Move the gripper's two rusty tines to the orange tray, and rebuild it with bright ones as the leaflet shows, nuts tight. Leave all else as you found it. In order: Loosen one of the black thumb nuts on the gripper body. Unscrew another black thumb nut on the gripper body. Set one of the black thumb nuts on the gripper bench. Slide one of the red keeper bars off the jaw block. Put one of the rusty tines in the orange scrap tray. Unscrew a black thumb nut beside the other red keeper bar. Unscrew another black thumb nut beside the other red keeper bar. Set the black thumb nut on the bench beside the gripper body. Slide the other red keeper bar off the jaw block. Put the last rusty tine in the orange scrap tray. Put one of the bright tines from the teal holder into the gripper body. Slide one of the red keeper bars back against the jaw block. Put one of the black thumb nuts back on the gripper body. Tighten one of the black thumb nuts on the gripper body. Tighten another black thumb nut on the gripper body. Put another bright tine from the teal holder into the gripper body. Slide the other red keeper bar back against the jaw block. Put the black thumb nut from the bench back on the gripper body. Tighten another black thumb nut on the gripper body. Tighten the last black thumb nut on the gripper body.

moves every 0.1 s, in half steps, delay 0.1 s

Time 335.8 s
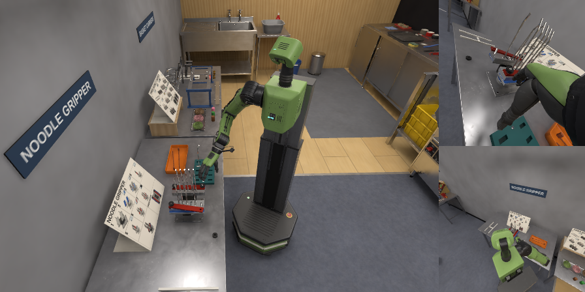C540 R481762493492597479433479429096t515488623i521606624m504606625r487607622e515723593

R538498426505500497500
R530494438507498496500
R523494452506498494500
R522500459505496492500m502507499r503503499
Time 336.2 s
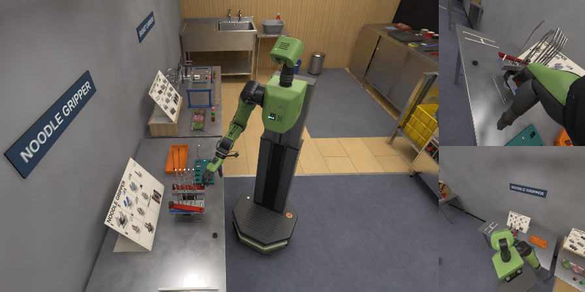C540 R487760482495598483431484429096t515488623i521606624m504602626r479601623e528735575

R531506486501494497500r507507498
R534510515497492502500m501506499r510509498
R510510524494494506500m500502500r513508498
R483508519497498507500m499499500r511503499
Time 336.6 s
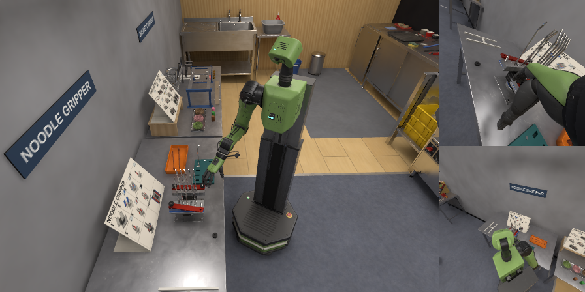C540 R489760483495598481432483428096t515488623i521606624m505608625r484608621e529733580

R484506496499500503500r503499500
R502502471503500498500r499500500
R516500456506500494500
R519500461506498494500m499504500r500507498
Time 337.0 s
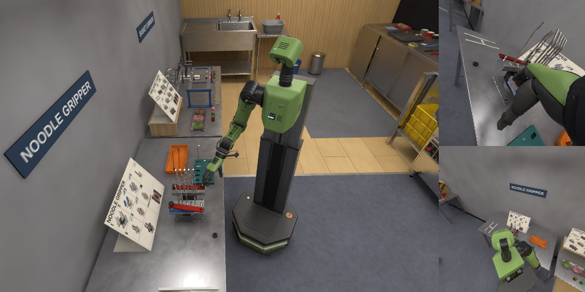C540 R487760482494598481432482429096t515488623i521606624m504604625r487599623e529735575

R504504511501498502500r501512497
R484508567495498508500r501516496
R465508586494500506500m500499500r498515496
R457504569495500503500r498505499
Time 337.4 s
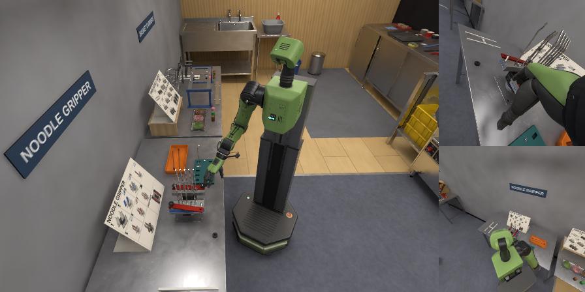C540 R486761487492598481433481428096t515488623i521606624m504607626r489609621e521728589

R466502537r499497501
R483500515r499495502
R495500503r500496501
hold
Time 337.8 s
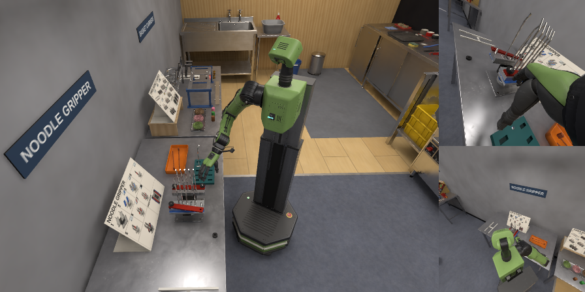C540 R480762495492598480433479429096t515488623i521606624m504606625r487608621e511719596

hold
hold
R485504506496492505500
R470508513491482505500
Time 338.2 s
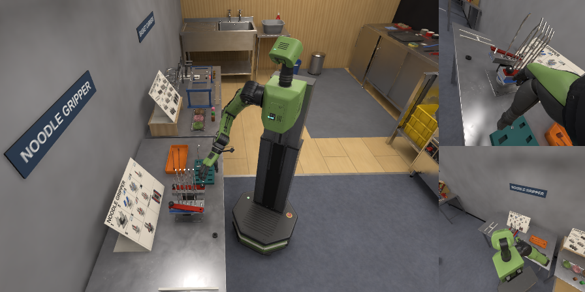C540 R479762495491597479434478428096t515488623i521606624m504606625r488607621e510718597

R460510515487474505500
R457508509484470500500
R458500504482466497500
R461492500483464494500
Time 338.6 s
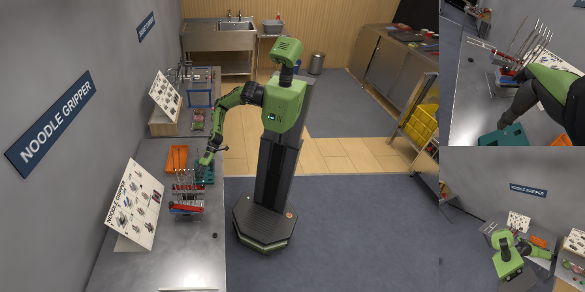C540 R472763497494595468448470420096t515488623i521606624m504606625r488607621e492700602

R463482496482464490500
R464474498483466487500
R464466503484466484500
R465458507484464481500
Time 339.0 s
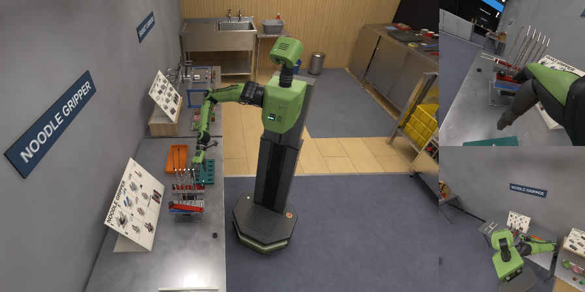C540 R464758497513589457469462413096t515488623i521606624m504606625r488607621e477685598

R467448510488464479500
R467440515491464477500
R467432519496464477500
R469424526497464476500
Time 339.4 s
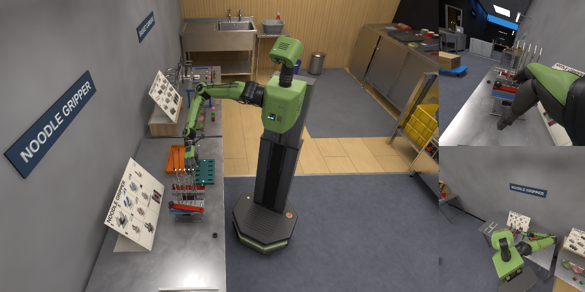C540 R457746500537582457486460410096t515488623i521606624m504606625r488607621e467672591

R470416532504464475500
R470410539507464473500
R470402543514464473500
R472396547519464473500
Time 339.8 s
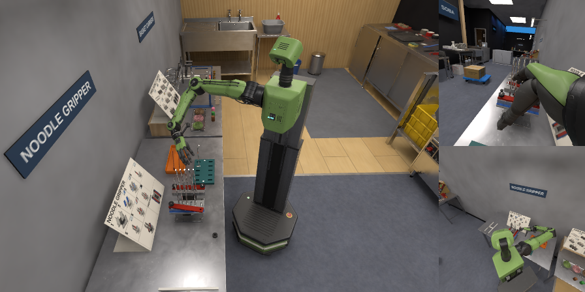C540 R452730507558576470500463407096t515488623i521606624m504606625r488607621e461659582

R473400544522468475500
R477410539523474480500
R485432530517482485500
R493456520513488490500
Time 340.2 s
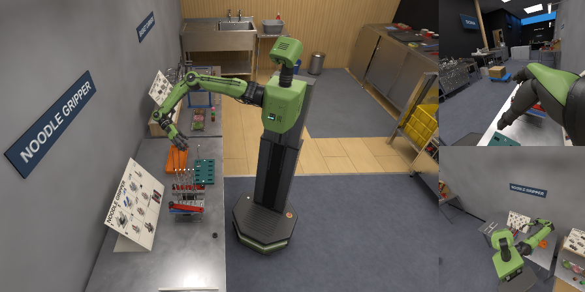C540 R447709517573568496516477404096t515488623i521606624m504606625r488607621e458648573

R499478510
hold
hold
R501500502500500500500
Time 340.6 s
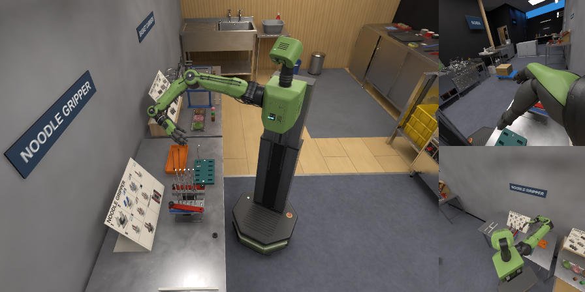C540 R446706518575566500518480404096t515488623i521606624m504606625r488607621e457647571

R501502502
R501506502
R502514499e500514500
R502524499e500526500
R499534498e500536500
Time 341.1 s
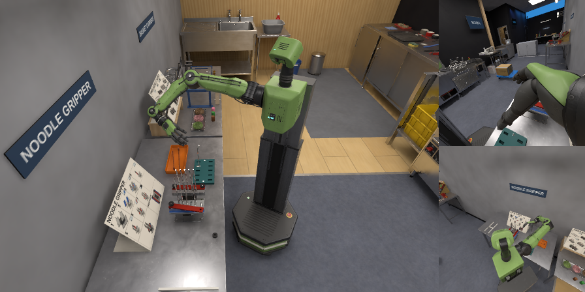C540 R447709518575566500518480404096t515488623i521606624m504606625r488607621e457649572

R499542498e500542500
R500550500e500548500
R500558500e500550500
R500556500e500548500
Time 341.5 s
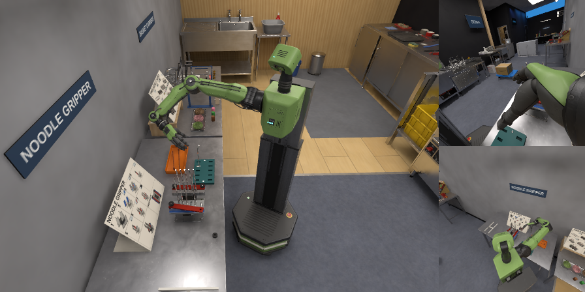C540 R447719518575566500517480404096t515488623i521606624m504606625r488607621e457659572

R499548498e500546500
R499546498e500546500
R499548498e500546500
R499548498e500546500
